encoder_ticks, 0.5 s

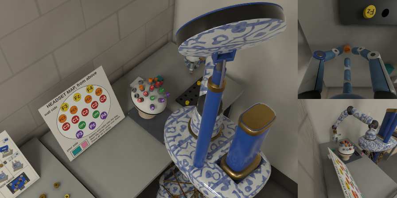R joints 49 61 18 81 -24 42 -90, 490 -327 793, 0 0 -100, 36 93 0, 26, tips 0 -21 146, 18 11 146, -18 10 146. Torso joints 575. Base. Camera -493 748 2331, 49 -37 -79, -61 -79 -1
2602,2746,2251,2972,1776,2520,1018,26,0,-21,146,18,11,146,-18,10,146,575,0,0,2048

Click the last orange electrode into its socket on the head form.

2598,2762,2243,2970,1771,2500,1023,27,0,-22,146,19,11,147,-18,11,147,575,0,0,2048
